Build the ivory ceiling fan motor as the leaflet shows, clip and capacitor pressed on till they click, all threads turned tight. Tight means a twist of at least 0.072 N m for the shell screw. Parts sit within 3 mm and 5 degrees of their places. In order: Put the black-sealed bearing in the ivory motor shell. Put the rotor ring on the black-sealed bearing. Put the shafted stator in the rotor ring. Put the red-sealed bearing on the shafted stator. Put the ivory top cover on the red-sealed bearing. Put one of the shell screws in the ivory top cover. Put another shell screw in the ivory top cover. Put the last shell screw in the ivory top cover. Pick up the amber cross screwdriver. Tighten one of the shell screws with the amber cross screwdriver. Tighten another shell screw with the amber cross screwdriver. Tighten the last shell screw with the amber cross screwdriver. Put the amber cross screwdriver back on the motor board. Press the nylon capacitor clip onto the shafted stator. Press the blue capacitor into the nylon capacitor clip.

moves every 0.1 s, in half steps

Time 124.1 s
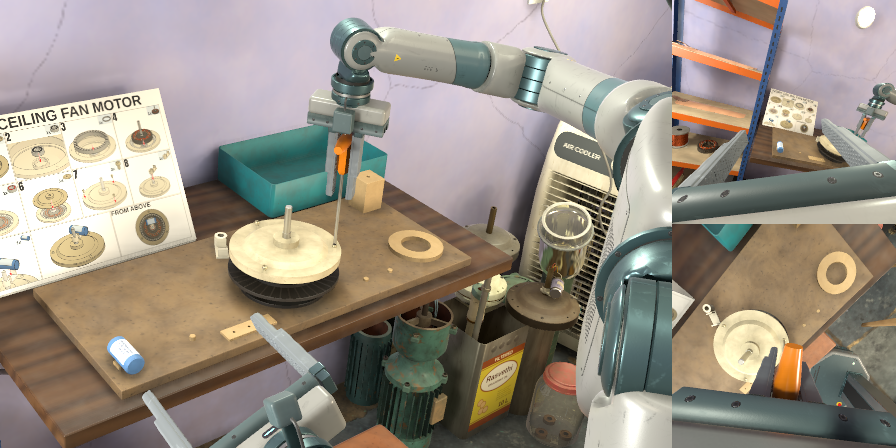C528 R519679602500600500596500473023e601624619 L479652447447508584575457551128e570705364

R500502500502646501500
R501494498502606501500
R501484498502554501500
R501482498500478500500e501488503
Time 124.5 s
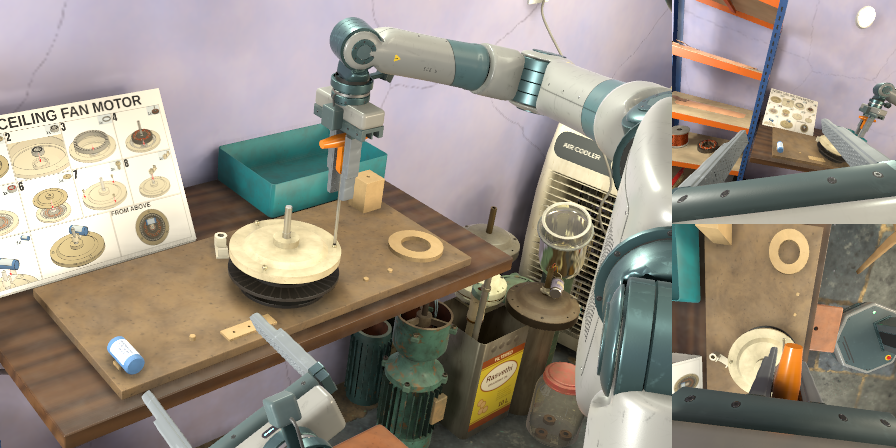C528 R519678602500600500561500421023e601625619 L478652448447508584575457551128e570705364

R501484498499414502500
R502492497500372500500
R502496497500356500500
R501498498500350500500
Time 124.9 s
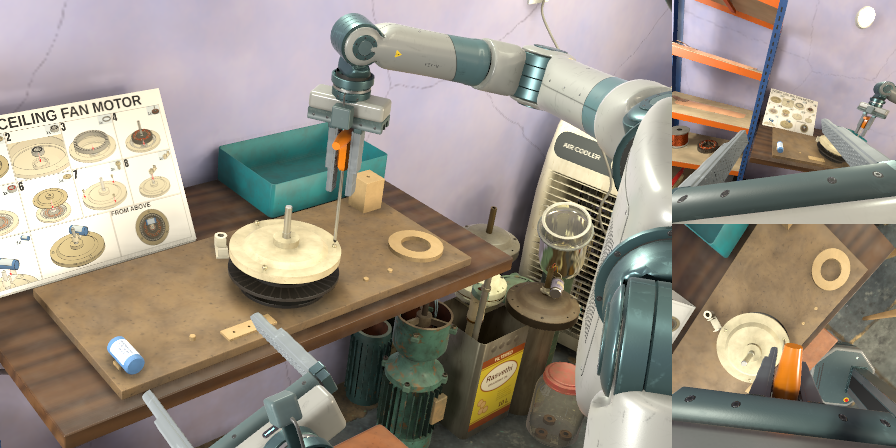C528 R519677602500600500597500475023e601623620 L479652447447508584575457551128e570705364

R501498498500348500500
R501496498500348500500
R502496497499348502500
R502496497499348502500
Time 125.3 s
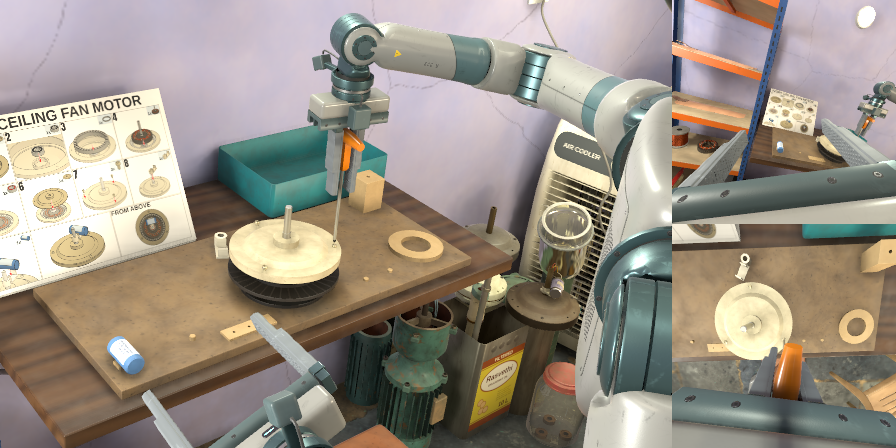C528 R519677602500600500588500548023e601623620 L478652448447508584575457551128e570705364

R501498498499346502500
R501498498500346500500e499490502
R501498498500348500500
R501496498500348500500
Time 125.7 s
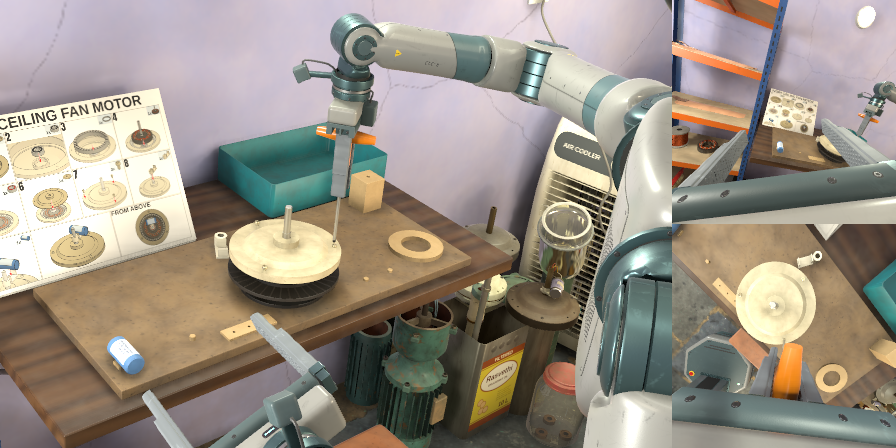C528 R519677602500600500511500599023e601621620 L478652448447508584575457551128e570705364

R502496497500348500500
R501496498499346502500
R503496499500346500500
R503498499500346500500
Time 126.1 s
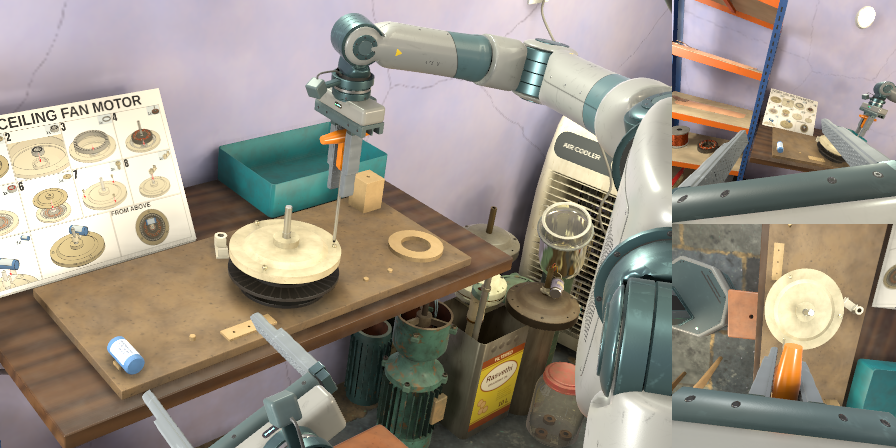C528 R519677602500600500432500573023e601621620 L479652447447508584575457551128e570705364

R501498498500348500500
R501498498500348500500
R502496497500348500500e497490501
R502496497500346500500
